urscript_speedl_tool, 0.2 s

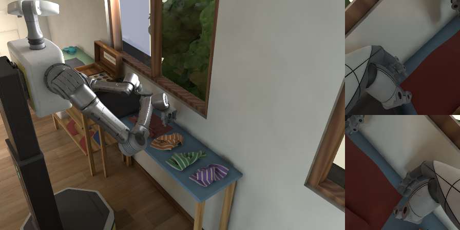R -3 1082 1517, -4 100 -5, 57 6 82, 30, tips 15 28 134, 26 75 135, 7 74 135, -11 43 71. L -137 1082 1689, -6 100 -3, -88 -6 -48, 29, tips 15 -28 134, 26 -74 135, 7 -74 135, -11 -43 71. Base. Camera 1137, 1 56 83, 100 -3 0

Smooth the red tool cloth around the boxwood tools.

speedl(in_tool([-0.002, 0.040, 0.026, -0.09, 0.02, 0.24]), a=5) # right
rq_move(178) # right
set_thumb([0.001, 0.002, 0.001]) # right
set_index([0.000, 0.000, 0.000]) # right
set_middle([0.000, 0.000, 0.000]) # right
set_ring([0.000, 0.000, 0.000]) # right
speedl(in_tool([-0.012, -0.032, 0.028, 0.09, 0.02, -0.11]), a=5) # left
rq_move(178) # left
set_thumb([0.001, 0.013, 0.005]) # left
set_index([0.000, 0.000, 0.000]) # left
set_middle([0.000, 0.000, 0.000]) # left
set_ring([0.000, -0.002, 0.006]) # left
set_base([0.000, 0.000, 0.00])
